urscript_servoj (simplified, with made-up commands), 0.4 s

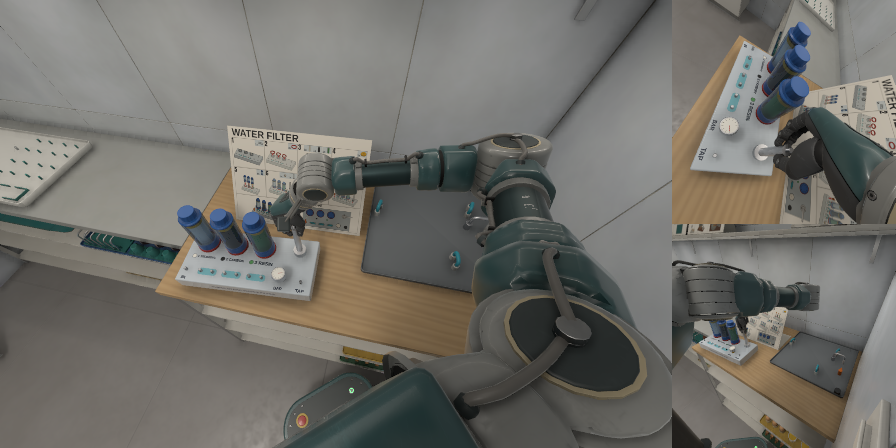R joints 66 52 -86 111 58 -56 27, 489 -107 168, -13 -11 -99, 78 60 -17, 10, tips 15 33 124, 24 57 125, 6 59 125, -10 43 56, -22 42 50. Torso joints 828. Base. Head -27 56. Camera 116 -38 737, 50 -25 -83, -45 -89 0
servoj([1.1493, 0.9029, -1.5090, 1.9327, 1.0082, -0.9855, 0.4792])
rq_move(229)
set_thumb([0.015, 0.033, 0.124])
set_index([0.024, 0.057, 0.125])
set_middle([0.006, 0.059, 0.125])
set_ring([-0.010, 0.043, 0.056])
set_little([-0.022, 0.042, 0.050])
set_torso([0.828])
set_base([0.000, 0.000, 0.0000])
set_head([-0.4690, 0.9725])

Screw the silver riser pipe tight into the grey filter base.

servoj([1.0323, 0.7768, -1.3929, 1.9841, 0.6712, -1.4815, 1.4578])
rq_move(255)
set_thumb([0.017, 0.050, 0.118])
set_index([0.023, 0.052, 0.122])
set_middle([0.006, 0.051, 0.121])
set_little([-0.022, 0.042, 0.051])
set_base([0.000, 0.000, -0.0001])
set_head([-0.4678, 0.9723])
